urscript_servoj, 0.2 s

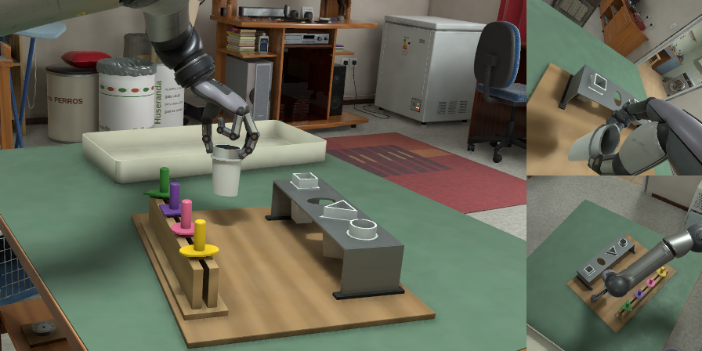R joints 109 7 65 91 -105 -82 115, 521 58 144, -1 0 -100, 87 -50 0, 40, tips 13 13 104, 20 66 105, 5 67 105, -8 34 51. Torso joints 784. Base. Camera 223 -959 432, 32 90 -30, 95 -32 6
servoj([1.9087, 0.1162, 1.1403, 1.5849, -1.8348, -1.4369, 2.0049])
rq_move(127)
set_thumb([0.013, 0.013, 0.104])
set_index([0.020, 0.066, 0.105])
set_middle([0.005, 0.067, 0.105])
set_ring([-0.008, 0.034, 0.051])
set_torso([0.784])
set_base([0.000, 0.000, 0.0000])

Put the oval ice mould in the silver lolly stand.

servoj([1.9355, 0.2489, 1.1357, 1.5170, -1.8567, -1.2488, 1.6392])
rq_move(173)
set_thumb([0.014, 0.022, 0.104])
set_index([0.019, 0.062, 0.105])
set_middle([0.005, 0.062, 0.104])
set_ring([-0.008, 0.034, 0.050])
set_base([0.000, 0.000, -0.0001])
